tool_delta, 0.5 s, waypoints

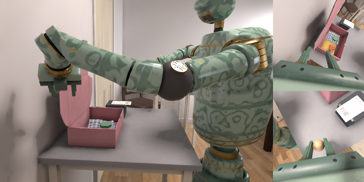R 121 233 1139, -19 87 -46, -92 0 39, 34. L -235 133 606, -21 70 68, 95 -1 30, 50. Base. Camera 369, 0 20 98, 100 -2 0

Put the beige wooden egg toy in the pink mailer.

R651581586464501563466 L500500500 B500500500
